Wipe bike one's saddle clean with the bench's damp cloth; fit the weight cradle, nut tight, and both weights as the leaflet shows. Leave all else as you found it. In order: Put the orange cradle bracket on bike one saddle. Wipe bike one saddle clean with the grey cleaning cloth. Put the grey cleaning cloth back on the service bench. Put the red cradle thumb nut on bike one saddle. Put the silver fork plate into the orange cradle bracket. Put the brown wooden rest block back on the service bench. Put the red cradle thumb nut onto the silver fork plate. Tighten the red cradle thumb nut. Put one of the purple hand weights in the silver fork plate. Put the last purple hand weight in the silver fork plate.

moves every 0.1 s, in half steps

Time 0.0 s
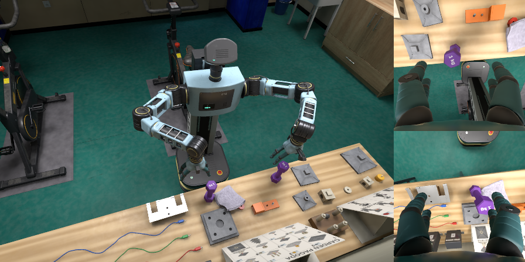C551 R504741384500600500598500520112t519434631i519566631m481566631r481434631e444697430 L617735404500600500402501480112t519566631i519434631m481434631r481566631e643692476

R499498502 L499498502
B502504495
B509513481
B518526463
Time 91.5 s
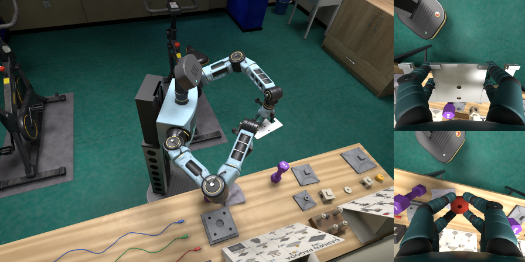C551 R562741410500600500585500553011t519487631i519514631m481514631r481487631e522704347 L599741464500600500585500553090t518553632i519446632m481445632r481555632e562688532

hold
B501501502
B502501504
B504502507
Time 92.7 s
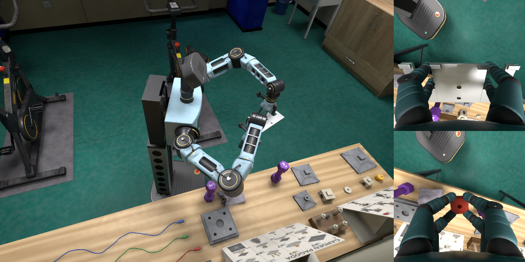C551 R572741421500600500580500560011t519487631i519514631m481514631r481487631e539704355 L605741478500600500579500561090t518553632i519446632m481445632r481555632e562688542

B508504516
B507504515
B506504514
B505503511
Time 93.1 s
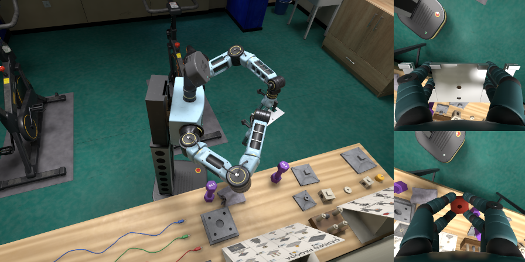C551 R577741426500600500577500564011t519487631i519514631m481514631r481487631e546704359 L607741485500600500577500564090t518553632i519446632m481445632r481555632e562688547

B504502509
B503501506
B502501504
hold
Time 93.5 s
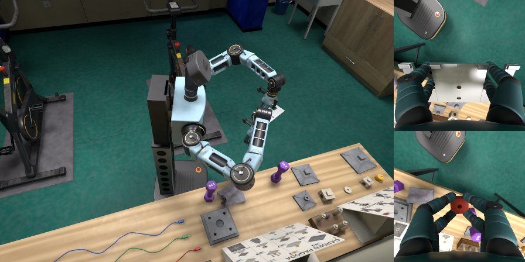C551 R579741429500600500576500565011t519487631i519514631m481514631r481487631e550704361 L608741488500600500575500566090t518553632i519446632m481445632r481555632e561688550

B501501503
B502501505
B504502508
B505502510
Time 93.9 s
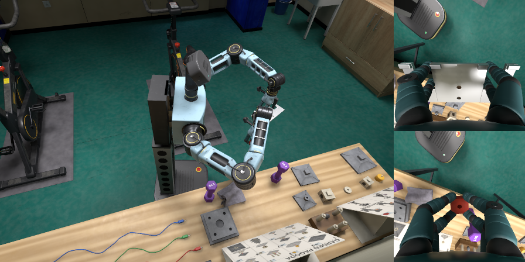C551 R580741431500600500575500566011t519487631i519514631m481514631r481487631e552704362 L608741490500600500575500567090t518553632i519446632m481445632r481555632e561688551

B506503512
B507503514
B507504516
B508504517
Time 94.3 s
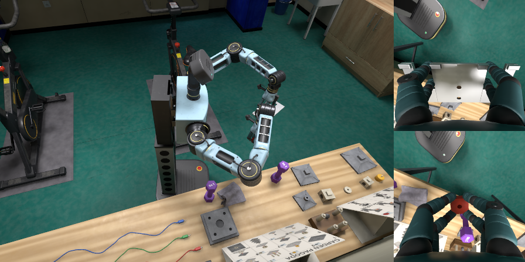C551 R585741436500600500572500569011t519487631i519514631m481514631r481487631e559704366 L610741496500600500572500569090t518553632i519446632m481445632r481555632e561688555

B508505517
B508505517
B508504517
B508504517
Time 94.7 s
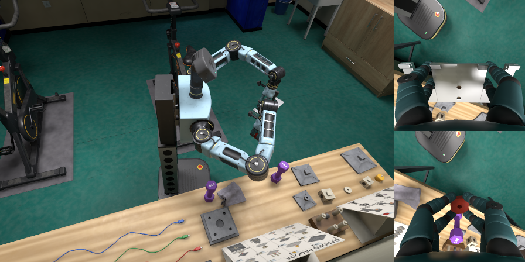C551 R590741443500600500569500573011t519487631i519514631m481514631r481487631e567704372 L612741504500600500568500573090t518553632i519446632m481445632r481555632e559688561

B507504515
B506503513
B505502511
B504502509
